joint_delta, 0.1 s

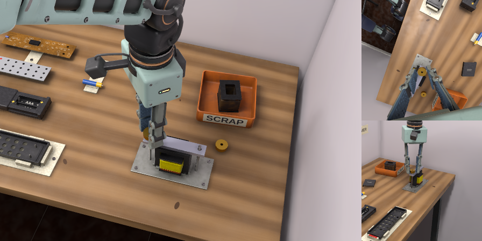R joints 7 27 -4 96 2 57 29, 528 -86 102, -1 0 -100, 64 77 0, 31. Torso joints 267. Camera 117 -292 727, 57 21 -79, 41 -91 6

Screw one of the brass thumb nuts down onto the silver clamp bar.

R547501559498472502246500
